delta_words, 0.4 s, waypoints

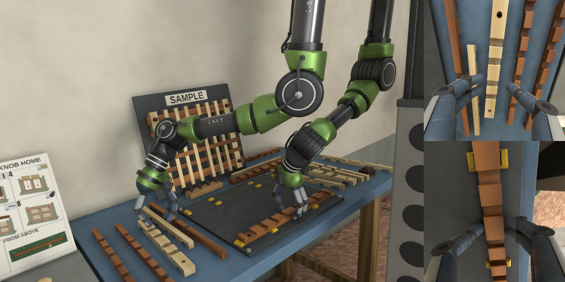R 202 464 858, 1 100 -2, 61 -2 -79, 35, tips 0 -27 145, 12 25 147, -12 25 147. L -180 406 762, 0 100 0, -83 0 -56, 38, tips 0 28 145, 12 -26 146, -12 -27 146. Base. Camera 494, -2 25 97, 100 8 0

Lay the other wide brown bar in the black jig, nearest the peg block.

R left 1 up 40 away 30 open 3t500499500i500501500m500501500 L right 0 open 1t500500500i500500500m500500500 B500500500
